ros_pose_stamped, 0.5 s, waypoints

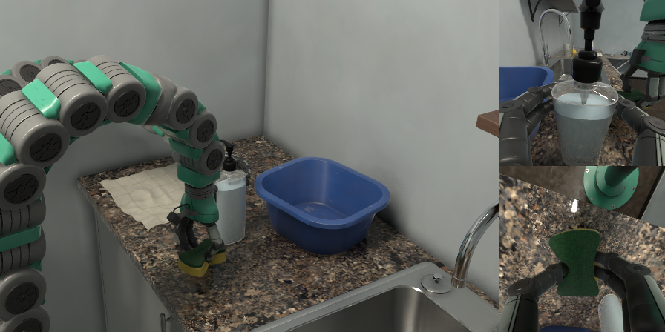R 465 -193 993, 0 -1 -100, -24 97 -1, 26, tips 0 -24 145, 12 19 146, -12 19 146. L 618 -86 1070, -3 -98 -18, -100 3 -1, 74, tips 0 49 146, 12 -42 146, -12 -42 146. Camera -149 -1174 1817, 53 71 -47, 81 -59 3
right_pose: {position: {x: 0.4649, y: -0.1930, z: 0.9934}, orientation: {x: 0.123, y: -0.992, z: 0.003, w: 0.001}}
right_gripper: {position: 0.0256}
right_thumb: {thumb_x: 0.0000, thumb_y: -0.0236, thumb_z: 0.1447}
right_index: {index_x: 0.0115, index_y: 0.0192, index_z: 0.1458}
right_middle: {middle_x: -0.0115, middle_y: 0.0190, middle_z: 0.1458}
left_pose: {position: {x: 0.6179, y: -0.0863, z: 1.0700}, orientation: {x: 0.532, y: -0.552, z: 0.448, w: 0.460}}
left_gripper: {position: 0.0737}
left_thumb: {thumb_x: 0.0000, thumb_y: 0.0487, thumb_z: 0.1456}
left_index: {index_x: 0.0115, index_y: -0.0419, index_z: 0.1464}
left_middle: {middle_x: -0.0115, middle_y: -0.0422, middle_z: 0.1464}

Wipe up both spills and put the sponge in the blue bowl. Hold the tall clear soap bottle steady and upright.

right_pose: {position: {x: 0.4756, y: -0.2029, z: 1.0273}, orientation: {x: 0.139, y: -0.990, z: 0.008, w: -0.007}}
right_gripper: {position: 0.0106}
right_thumb: {thumb_x: 0.0000, thumb_y: -0.0121, thumb_z: 0.1407}
right_index: {index_x: 0.0115, index_y: 0.0107, index_z: 0.1431}
right_middle: {middle_x: -0.0115, middle_y: 0.0106, middle_z: 0.1432}
left_pose: {position: {x: 0.6178, y: -0.0862, z: 1.0699}, orientation: {x: 0.532, y: -0.552, z: 0.448, w: 0.460}}
left_gripper: {position: 0.0589}
left_thumb: {thumb_x: 0.0000, thumb_y: 0.0359, thumb_z: 0.1451}
left_index: {index_x: 0.0115, index_y: -0.0301, index_z: 0.1456}
left_middle: {middle_x: -0.0115, middle_y: -0.0303, middle_z: 0.1456}
